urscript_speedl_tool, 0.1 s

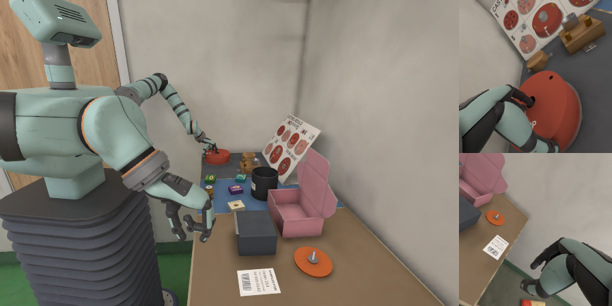R -58 245 270, 0 100 0, 99 0 -11, 11, tips 12 23 104, 13 56 105, 5 37 62. L -109 461 1167, 1 100 2, -85 2 -52, 43, tips 13 -1 104, 13 -76 105, 5 -38 53. Base. Camera 509, 0 36 93, 100 0 0

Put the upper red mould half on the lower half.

speedl(in_tool([0.000, 0.000, 0.000, 0.00, 0.00, 0.00]), a=5) # right
rq_move(219) # right
set_thumb([0.000, 0.000, 0.000]) # right
set_index([0.000, 0.000, 0.000]) # right
set_middle([0.000, 0.000, 0.000]) # right
speedl(in_tool([0.000, 0.000, 0.000, 0.00, 0.00, 0.00]), a=5) # left
rq_move(97) # left
set_thumb([0.000, 0.018, 0.000]) # left
set_index([0.000, -0.024, 0.000]) # left
set_middle([0.000, 0.000, 0.024]) # left
set_base([0.000, 0.000, 0.00])
